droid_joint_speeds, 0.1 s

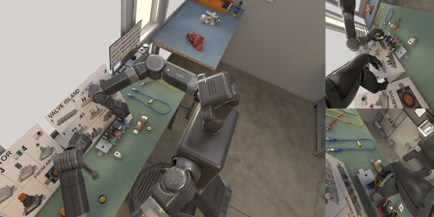R joints 94 6 -108 66 115 -108 -153, 440 -67 102, 0 -1 -100, -85 -53 1, 17, tips 15 31 124, 24 62 126, 6 63 125, -10 40 66, -22 40 59. L joints 61 69 -47 116 97 -64 -56, 448 239 219, 46 1 -89, -2 100 0, 50, tips 15 -15 124, 24 -79 126, 6 -79 125, -10 -40 66, -22 -39 59. Torso joints 291. Base. Camera 92 487 1065, 14 -59 -79, -89 -43 17

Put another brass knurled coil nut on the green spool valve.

[-0.11, 0.38, 0.21, -0.04, 0.56, 0.46, 1.43, 0.86, 0.000, 0.000, 0.000, 0.002, 0.021, 0.002, 0.000, 0.009, 0.007, 0.000, 0.000, 0.000, 0.000, 0.000, 0.000, 0.01, 0.00, 0.00, 0.00, 0.00, -0.01, 0.01, 0.48, 0.000, 0.000, 0.000, 0.000, 0.000, 0.000, 0.000, 0.000, 0.000, 0.000, 0.000, 0.000, 0.000, 0.000, 0.000, -0.004, 0.000, 0.000, 0.00]
